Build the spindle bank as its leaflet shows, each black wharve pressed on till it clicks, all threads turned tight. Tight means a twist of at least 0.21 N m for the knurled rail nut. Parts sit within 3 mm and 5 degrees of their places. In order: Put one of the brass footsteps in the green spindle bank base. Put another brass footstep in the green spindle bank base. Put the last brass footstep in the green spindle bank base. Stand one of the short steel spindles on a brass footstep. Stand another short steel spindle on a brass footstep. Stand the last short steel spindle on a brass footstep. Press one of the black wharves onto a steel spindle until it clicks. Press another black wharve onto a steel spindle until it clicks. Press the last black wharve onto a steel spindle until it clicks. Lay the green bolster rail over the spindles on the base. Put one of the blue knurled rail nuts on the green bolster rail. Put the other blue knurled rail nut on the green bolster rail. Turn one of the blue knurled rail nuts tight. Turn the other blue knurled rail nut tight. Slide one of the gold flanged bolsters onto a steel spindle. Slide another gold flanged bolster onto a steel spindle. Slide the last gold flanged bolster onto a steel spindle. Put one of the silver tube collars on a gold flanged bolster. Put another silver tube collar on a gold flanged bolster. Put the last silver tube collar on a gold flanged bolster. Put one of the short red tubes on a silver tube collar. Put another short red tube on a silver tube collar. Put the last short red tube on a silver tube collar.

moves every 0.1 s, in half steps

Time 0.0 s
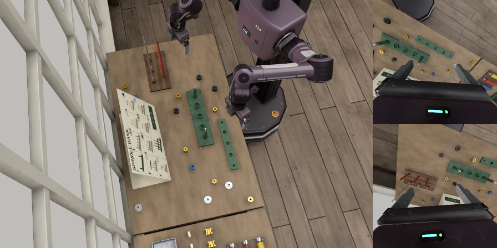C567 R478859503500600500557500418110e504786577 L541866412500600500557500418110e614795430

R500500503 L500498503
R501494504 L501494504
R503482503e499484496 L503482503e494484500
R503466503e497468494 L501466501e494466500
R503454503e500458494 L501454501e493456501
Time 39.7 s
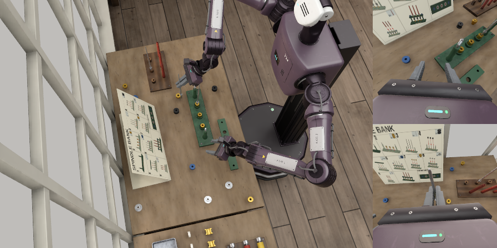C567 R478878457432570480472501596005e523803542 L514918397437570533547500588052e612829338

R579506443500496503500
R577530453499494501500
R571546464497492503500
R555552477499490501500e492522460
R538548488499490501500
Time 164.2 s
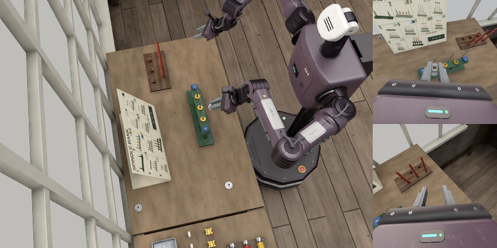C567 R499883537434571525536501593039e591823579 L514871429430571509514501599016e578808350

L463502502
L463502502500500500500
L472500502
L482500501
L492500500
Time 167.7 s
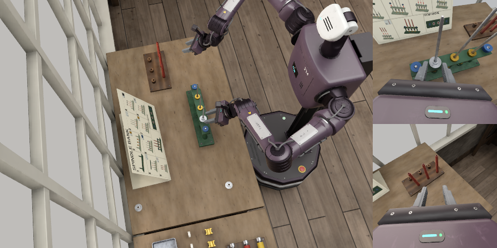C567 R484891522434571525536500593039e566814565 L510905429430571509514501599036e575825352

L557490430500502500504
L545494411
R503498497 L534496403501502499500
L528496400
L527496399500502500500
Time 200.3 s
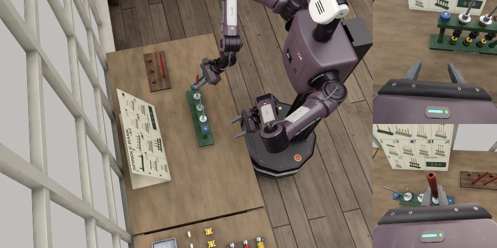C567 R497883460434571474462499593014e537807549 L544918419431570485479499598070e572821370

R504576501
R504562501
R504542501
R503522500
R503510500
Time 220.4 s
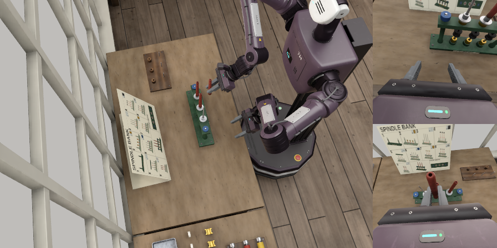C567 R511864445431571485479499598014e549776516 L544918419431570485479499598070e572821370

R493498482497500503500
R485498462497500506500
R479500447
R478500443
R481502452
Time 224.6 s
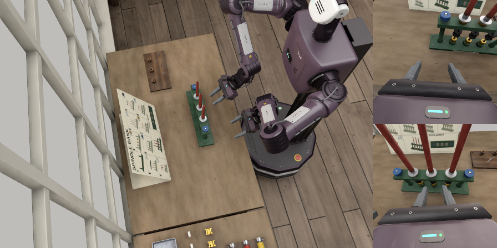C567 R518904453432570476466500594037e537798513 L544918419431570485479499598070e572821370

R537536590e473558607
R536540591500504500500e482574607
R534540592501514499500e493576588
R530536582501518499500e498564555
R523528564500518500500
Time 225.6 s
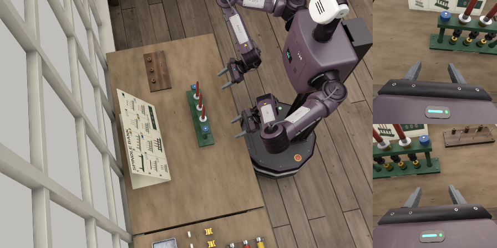C567 R529918487431570485479500598070e534822541 L544918419431570485479499598070e572821369

hold
hold
hold
R504498499
R504498496
hold
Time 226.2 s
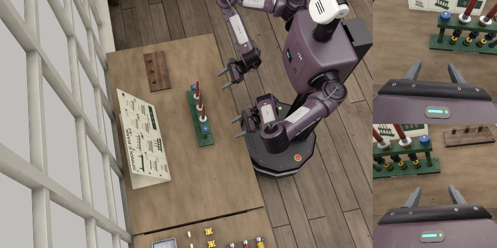C567 R530918486431570485479500598070e533823541 L544918419431570485479499598070e572821369

hold
hold
hold
hold
hold
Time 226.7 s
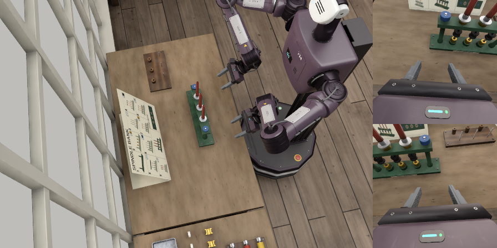C567 R530918486431570485479500598070e533823541 L544918419431570485479499598070e572821369

hold
hold
hold
hold
hold
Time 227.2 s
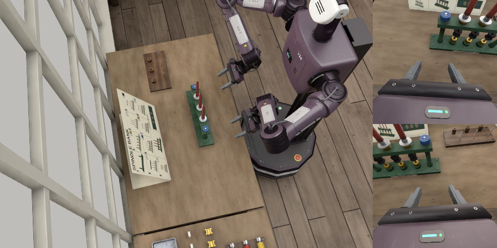C567 R529918486431570485479500598070e533823541 L544918419431570485479499598070e572821369

done
